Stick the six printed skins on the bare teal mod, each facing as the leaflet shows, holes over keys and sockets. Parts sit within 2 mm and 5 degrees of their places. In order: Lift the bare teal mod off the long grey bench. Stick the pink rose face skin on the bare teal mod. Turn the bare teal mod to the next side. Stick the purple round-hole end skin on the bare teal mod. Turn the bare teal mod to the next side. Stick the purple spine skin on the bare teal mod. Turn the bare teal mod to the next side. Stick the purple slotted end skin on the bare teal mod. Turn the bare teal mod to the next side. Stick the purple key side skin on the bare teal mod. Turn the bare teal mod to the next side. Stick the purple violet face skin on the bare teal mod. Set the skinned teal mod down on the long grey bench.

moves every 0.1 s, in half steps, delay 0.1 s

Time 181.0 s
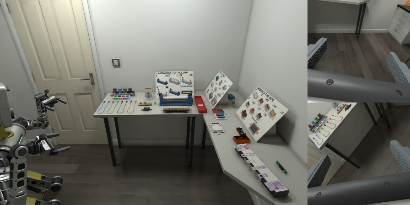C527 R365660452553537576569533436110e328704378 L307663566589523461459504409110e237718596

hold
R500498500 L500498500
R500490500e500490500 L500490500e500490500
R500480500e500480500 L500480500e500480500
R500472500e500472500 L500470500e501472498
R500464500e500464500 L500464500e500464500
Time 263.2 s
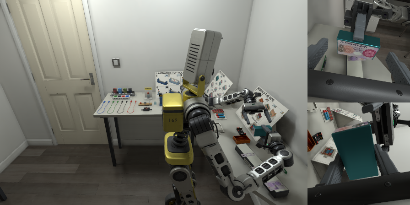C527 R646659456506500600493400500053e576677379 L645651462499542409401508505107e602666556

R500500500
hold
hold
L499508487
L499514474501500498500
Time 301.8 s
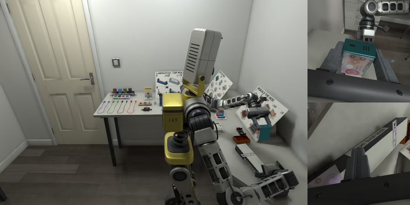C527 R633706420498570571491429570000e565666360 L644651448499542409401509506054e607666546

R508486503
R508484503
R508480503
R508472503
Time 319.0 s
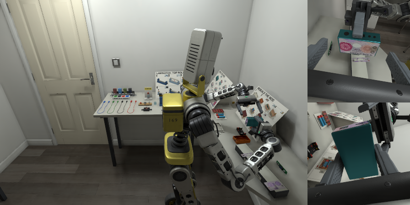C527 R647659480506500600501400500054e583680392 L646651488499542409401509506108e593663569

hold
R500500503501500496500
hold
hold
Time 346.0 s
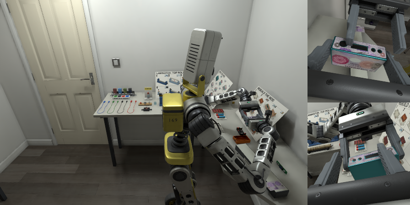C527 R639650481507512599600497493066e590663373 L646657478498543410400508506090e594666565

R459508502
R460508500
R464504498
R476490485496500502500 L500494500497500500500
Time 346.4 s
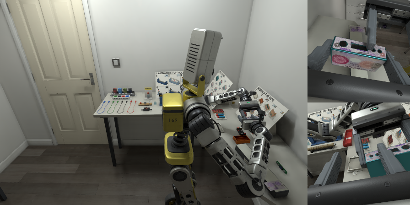C527 R630650481507512599600497493066e586663369 L646656478499542409401509506090e594666565

R495478469493500502511 L499492502492500501500
R518486459500500500500 L499490502486502502500
R536508457507500498521 L500484503479504502500e485522487
R549528464512500497500 L500478503472504502500
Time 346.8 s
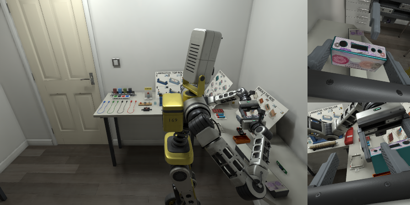C527 R630648476507514599600498493077e585660366 L646655478498537407401509505090e593667564

R554536470515500496514 L498476503467502501500
R553534472519500494500 L498474506464502501500
R547520473525498493500 L498470506459504502500
R531496495538496493500 L499468504456504502500
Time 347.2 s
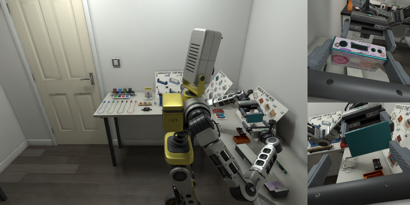C527 R642655468507500600600495493107e581670372 L646649479495511401401509506090e588675559

R515478523545496493500 L499468504459504502500
R504474545535498493500 L499478504472502502500
R502480551521500495500 L499490502487502501500
R501484546
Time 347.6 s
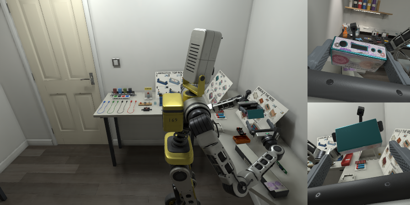C527 R645652471504476597599492494107e581677384 L645644480493487401401509506090e586679554

R501490536
R500494520500500500500
R500498507
hold
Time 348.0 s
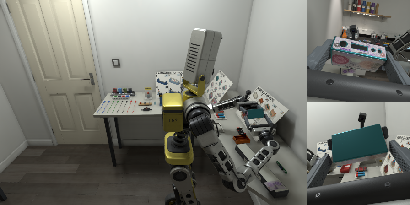C527 R645649479504472596599491494107e583679390 L645643480493485401401509506090e586679553

hold
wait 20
R500500500500500500460
R500500500500500500460
R500500500500500500460
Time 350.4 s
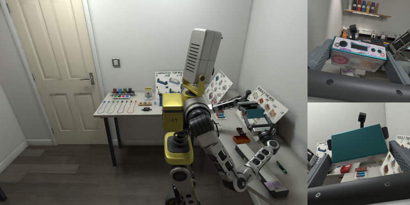C527 R646649479504472596599491493093e583679390 L645643480492486401401509506090e586679553

R497500500500500500460
R497500500500500500460
R499500502500498500460
hold
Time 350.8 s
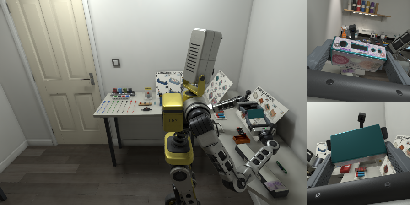C527 R646649479504472596599491493090e583679390 L645643480492486401401509507090e586679553

hold
R497500500
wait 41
L501498498500500500518
hold
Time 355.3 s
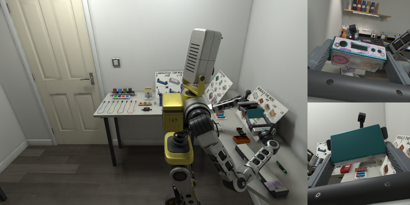C527 R645649479503472596599491494090e583679390 L645643480493486401401509506108e586679554

L500500500
hold
L499502504
L502504521
L503508537
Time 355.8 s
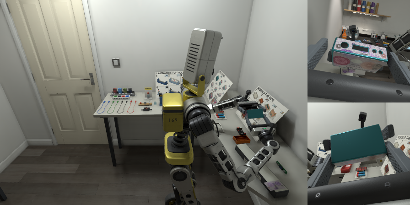C527 R645649479503472596599491494090e583679390 L645643480492486401401509506108e586679554

L503512537507500500500
R500500497497500500500 L502516521516498499500
R499504487490502500500 L499516487524498498500
R499508477479502502500 L496516458528498498500
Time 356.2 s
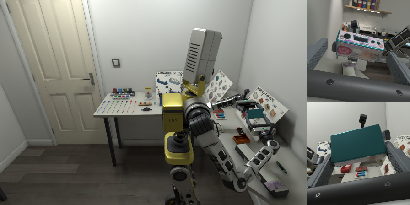C527 R645649479503474596599491494090e583678388 L646646487493493400401509506108e586676559

R500512460464504501500 L496516445530496497500
R499518447452504502500 L499516444530496497500
R496522438446504503500 L499516444530496500500
R497522433443504503500e513408415 L496516445530496500500
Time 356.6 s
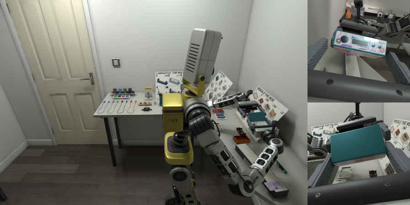C527 R645652471506497600599491494090e585670375 L645649477495512401401509506108e589673559

R498522432440504503500e512406427 L496516445531496498500
R499520430440504503500 L498514449528498498500
R498518432446504503500 L498512456523498499500
R498516439453504503500 L499510467518498499500
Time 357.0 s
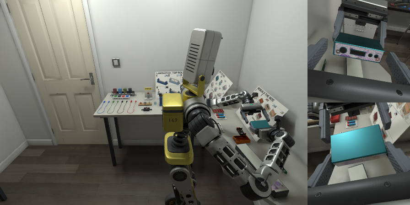C527 R644657457509540591599491494090e587651360 L645652465498534406401509506108e598669557

R498512456464504501500 L499506482
R500508473477502501500
R499502487490500500500 L500500500502500501500
R500500497
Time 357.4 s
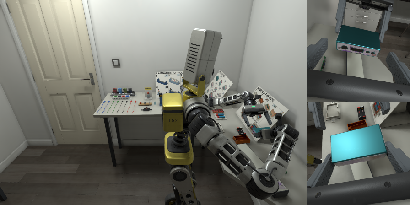C527 R644660446510564576599491494090e588642356 L644654460499542409401509506108e601667555

R500498500500500500500 L500500500500500500500
hold
L500500500
L498506489
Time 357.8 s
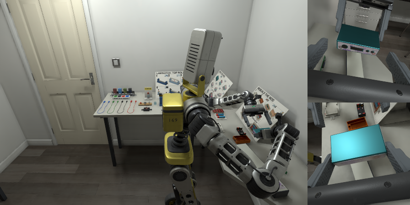C527 R644660446510564576599491494090e588642356 L644654460498542409401509506108e601667555

L497514478
R500500500 L498518469500498503500
L499520464
L500516466
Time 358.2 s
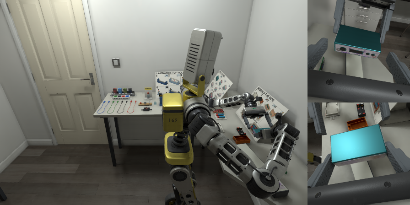C527 R644660446510564576599491494090e588642356 L644657455499542409400508505108e602668551

L498512472
L499506484
hold
hold
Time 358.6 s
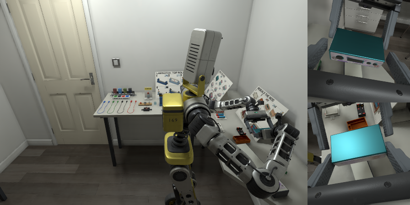C527 R644660446510564576599491494090e588642356 L644659450499542409400508505108e603669549

L500500500501500498460
L500500500501500498460
L500500500500500500460
L497500500499502502460
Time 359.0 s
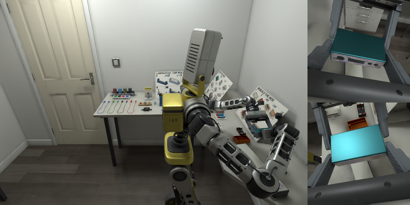C527 R644660446510564576599491494090e588642356 L644659450499543410400508505090e603669549

L497500500500502500460
L497500500500500500460
hold
hold
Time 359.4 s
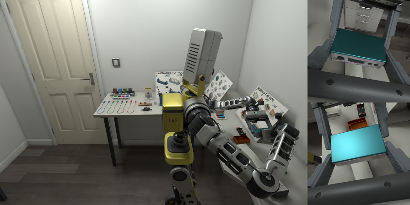C527 R644660446510564576599491494090e588642356 L644659450499543410400508505090e603669549

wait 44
R501498498500500500518
hold
hold
hold
hold
L502498501
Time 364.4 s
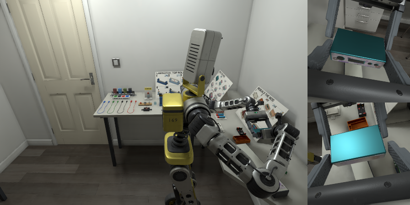C527 R644660446510564576599491495108e588642356 L644659450499543410400508505090e602669549

R499496494
R497484480
R495470459500498497496
R491462434500494493500
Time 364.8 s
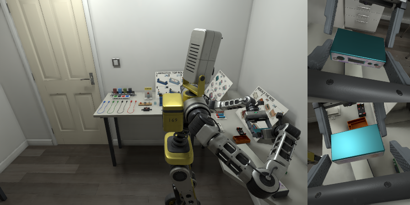C527 R644658444510564576599492495108e587641355 L644659451499543410400508505090e603669549

R489472420499484484487
R489506420497468470500 L501496498498502499500
R490538429495458459487 L503496500
R491554434496454455500 L503496500e500504493
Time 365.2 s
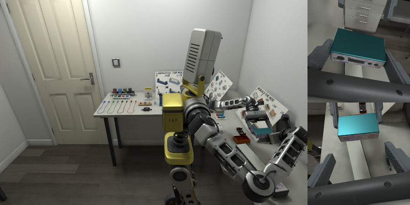C527 R642654429508564577597479507092e579638349 L644659450499542409400508505090e603669549

R493554435496454455487
R493554435494454454500
R493556435494454454487
R491556434493452455500
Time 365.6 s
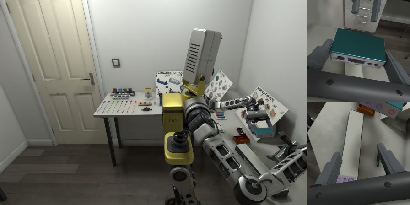C527 R640665415504564576578450538066e571640347 L644659450498542409401508506090e603669548

R491554434493452455487
R493554435494454454500
R493556435496454455487
R493556435496454455500
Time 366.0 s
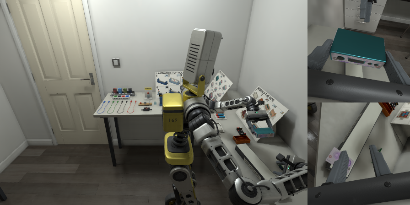C527 R638678399500567574534431563027e567642346 L644659450498542409401508506090e603669548

R493558445494456458494
R494568468495464466500e499512504
R494568491498476476500
R497556508498488486500
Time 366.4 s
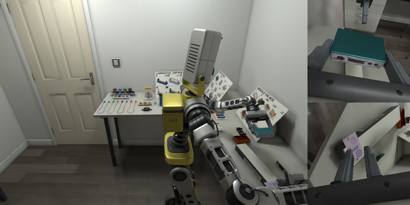C527 R636690390498570572499428570021e566644347 L644659450498542409401508506090e603669548

R499536514498496496500
R500516510
hold
hold
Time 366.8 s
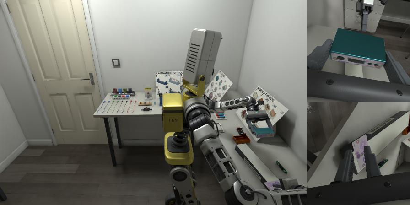C527 R636698392498570571491429570021e566647348 L644659450498542409401508506090e603669548

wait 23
R500502503
R499516512
R497532520
R497538525
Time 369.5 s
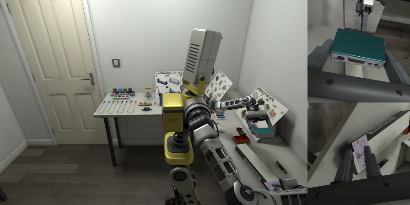C527 R636699393498571571491429570021e566648348 L644659450498542409401508506090e603669548

R497536525500502500500
R498530526
R499524522
R501512513
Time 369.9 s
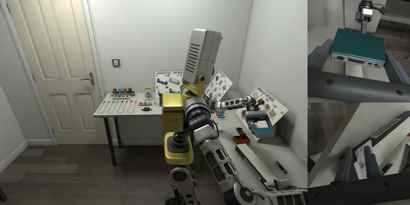C527 R636708399498570571491429570021e567652351 L644659450498542409401508506090e603669548

R499504504
hold
hold
R500496500
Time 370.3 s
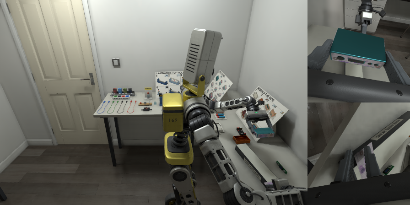C527 R635709400498570571491429570021e567653351 L644659450498542409401508506090e603669548

R500492500500500500480
R501490498
R501490506
R502496504
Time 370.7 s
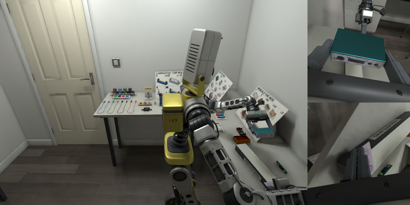C527 R635707399498570571491429570000e567652350 L644658450498542409401509506090e603669548

R502490504
R504482505
R505478504
R508472503
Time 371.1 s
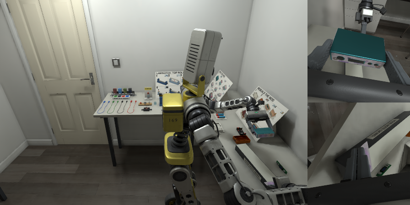C527 R636704400498571571491429570000e567651350 L644659450498542409401508506090e603669548

R508468503
R505462506507502500500
R499454512516504502500
R493432517526506505500
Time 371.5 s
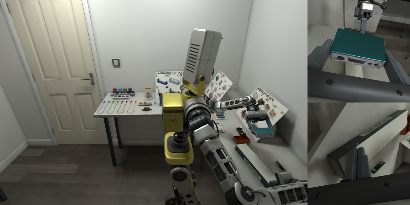C527 R637698401499569572492428569000e568650349 L644659450498542409401508506090e603669548

R488410523534510508500
R488394526540512510500
R488388526545512510500e476478485
R488384526546512509500
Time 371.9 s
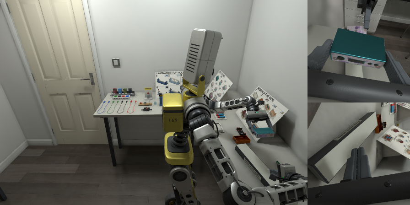C527 R635677406502547588501412547000e562645346 L644659450498542409401508506090e603669548

R488384526546512509500
R489386532546512509500
R492390538542512511500e480504497
R495406558535510513500e490532510
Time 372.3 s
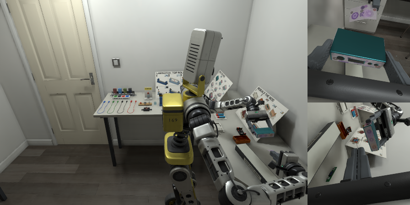C527 R633653413508517598510402516000e557643344 L644659450498542409401508506090e603669548

R498428578528508516500e507556525
R503454594517506517500e526566536
R507476602507502518500
R508488598504500515500
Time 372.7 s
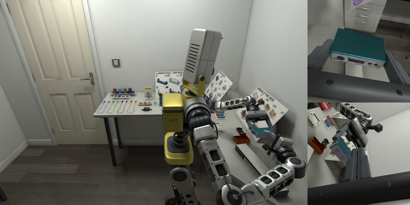C527 R633640427512502599520402499000e559652348 L644658450498542409401508506090e603669548

R507496585501500513500
R505508558500500507500
R504518532
R502516514
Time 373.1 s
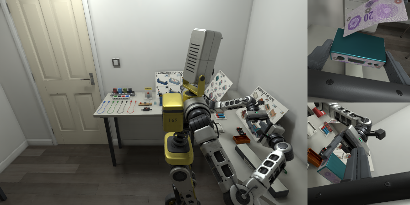C527 R634639445512502599529404498000e569658354 L644659450498542409401508506090e603669548

hold
hold
hold
hold
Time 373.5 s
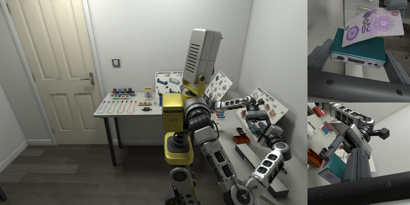C527 R634641446512502599529404498000e569658355 L644659450498542409401508506090e603669548

hold
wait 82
R500502500507502498500
R502504501514504495500
R502508501519504491500
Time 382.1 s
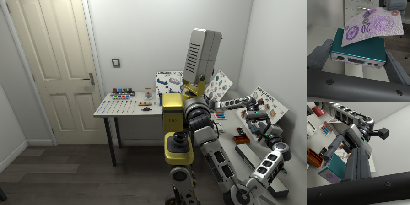C527 R634641446513500599528404496000e568659355 L644659450498542409401508506090e603669548

R503508500523506489500
R503508500519506491500
R500504500514504495500
R500502500508502496500
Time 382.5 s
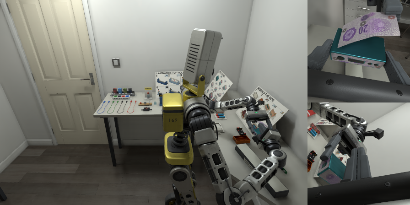C527 R635642446516485598522404482000e564667360 L644659450498542409401508506090e603669548

hold
hold
hold
hold
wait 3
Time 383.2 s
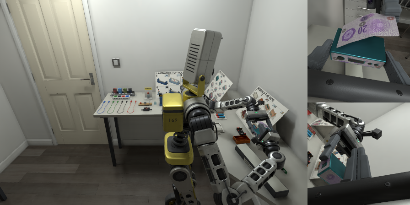C527 R635643446517481597520404478000e563669362 L644659450498542409401508506090e603669548

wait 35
R503500500501500508500
R507498500503498520500
R507498500499498532500
R507500500494496542500
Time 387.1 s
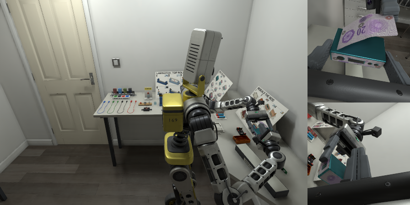C527 R636642446517482597529407477000e563669361 L644659450498542409401508506090e603669548

R506502499491494550500
R504502498490492555500e520444465
R503506500490490555500
R503508500490488555500
